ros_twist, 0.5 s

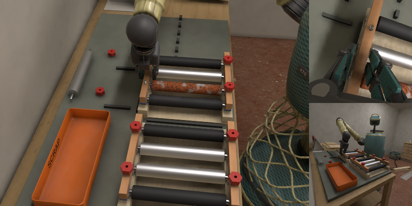R 687 -167 100, -18 -38 -91, -90 44 0, 31. Base. Camera 977 692 814, -25 -68 -69, -94 34 0

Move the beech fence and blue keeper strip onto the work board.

twist: {linear: {x: 0.000, y: 0.000, z: 0.000}, angular: {x: 0.00, y: 0.00, z: 0.00}}
gripper: {position: 0.000}
cmd_vel: {linear: {x: 0.000, y: 0.000}, angular: {z: 0.000}}
